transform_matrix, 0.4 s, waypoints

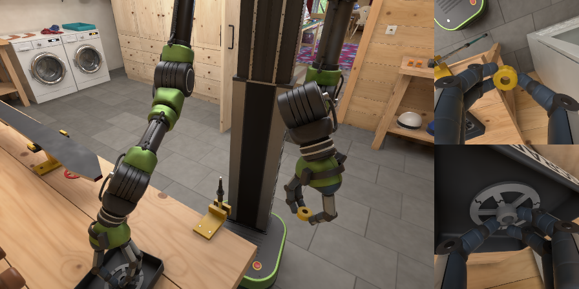R 696 -103 24, 34 37 -86, -54 83 14, 13, tips 0 -17 145, 12 20 146, -12 6 142. L 473 256 195, 0 0 -100, 58 82 0, 23, tips 0 21 145, 12 -19 147, -12 -20 146. Base. Camera 878 223 612, -76 -34 -56, -41 91 0
right matrix: -0.770 -0.539 0.341 0.696 -0.418 0.830 0.369 -0.103 -0.482 0.142 -0.865 0.024; gripper: 0.013; thumb: 0.000 -0.017 0.145; index: 0.012 0.020 0.146; middle: -0.012 0.006 0.142
left matrix: -0.817 0.576 0.003 0.473 0.576 0.817 -0.002 0.256 -0.004 0.000 -1.000 0.195; gripper: 0.023; thumb: 0.000 0.021 0.145; index: 0.012 -0.019 0.147; middle: -0.012 -0.020 0.146
base: 0.000 0.000 0.000

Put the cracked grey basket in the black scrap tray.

right matrix: -0.771 -0.539 0.340 0.696 -0.418 0.830 0.369 -0.103 -0.481 0.142 -0.865 0.024; thumb: 0.000 -0.018 0.145; index: 0.012 0.022 0.146; middle: -0.012 0.007 0.142
left matrix: -0.817 0.576 0.003 0.472 0.576 0.817 -0.002 0.256 -0.003 0.000 -1.000 0.196; gripper: 0.007; thumb: 0.000 0.012 0.142; index: 0.012 -0.013 0.145; middle: -0.012 -0.011 0.143
